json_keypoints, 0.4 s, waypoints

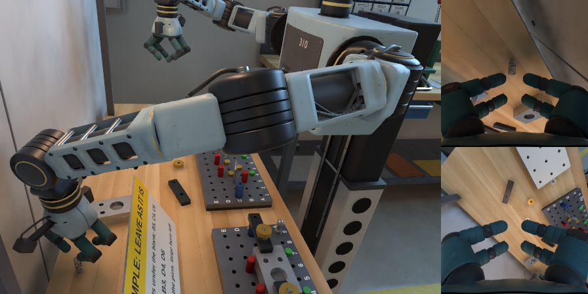R 402 -300 251, 0 0 -100, -82 58 0, 17, tips 19 -17 109, 19 17 109, -19 17 109, -19 -17 109. L 576 231 39, -9 -11 -99, 80 -59 0, 21, tips 19 19 109, 19 -19 109, -19 -18 109, -19 18 109. Base. Camera 438 671 516, -20 -84 -50, -98 18 9
{"right": {"points": [402.2, -300.4, 371.0, 417.3, -311.2, 251.0, 386.8, -289.5, 251.1], "thumb": [18.6, -16.7, 108.7], "index": [18.6, 16.9, 109.2], "middle": [-18.6, 17.2, 109.3], "ring": [-18.6, -17.2, 108.6]}, "left": {"points": [586.4, 243.9, 157.8, 592.8, 218.3, 39.0, 559.4, 242.8, 39.1], "thumb": [18.6, 18.8, 109.4], "index": [18.6, -18.8, 109.2], "middle": [-18.6, -18.4, 109.2], "ring": [-18.6, 18.5, 109.2]}, "base": [0.0, 0.0, 0.000]}

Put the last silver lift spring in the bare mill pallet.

{"right": {"points": [402.4, -300.5, 370.9, 417.6, -311.3, 250.9, 386.9, -289.6, 251.0], "thumb": [18.6, -16.7, 108.6], "index": [18.6, 17.0, 109.0], "middle": [-18.6, 16.8, 109.1], "ring": [-18.6, -17.2, 108.5]}, "left": {"points": [582.7, 246.2, 136.2, 589.0, 220.6, 17.3, 555.9, 245.1, 17.4], "index": [18.6, -19.0, 109.3], "middle": [-18.6, -18.7, 109.3], "ring": [-18.6, 18.9, 109.3]}}
